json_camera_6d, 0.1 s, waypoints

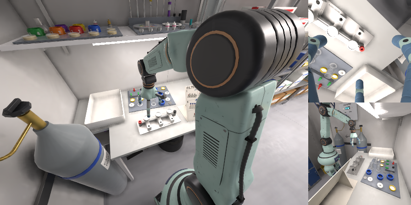R -28 24 626, 0 72 69, -88 32 -34, 125, tips 0 -71 147, 61 35 147, -61 35 147. Base. Camera 724, 0 -72 -69
{"arm": {"position": [-0.028, 0.024, 0.626], "rotation": [0.466, 0.612, -0.639, -0.885, 0.322, -0.337], "gripper": 0.125, "thumb": [0.000, -0.071, 0.147], "index": [0.061, 0.035, 0.147], "middle": [-0.061, 0.035, 0.147]}, "base": [0.000, 0.000, 0.000]}

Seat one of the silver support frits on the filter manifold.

{"arm": {"position": [0.012, 0.031, 0.648], "rotation": [0.344, 0.648, -0.679, -0.939, 0.238, -0.248], "gripper": 0.097, "thumb": [0.000, -0.061, 0.146], "index": [0.045, 0.027, 0.146], "middle": [-0.045, 0.027, 0.146]}, "base": [0.000, 0.000, 0.000]}
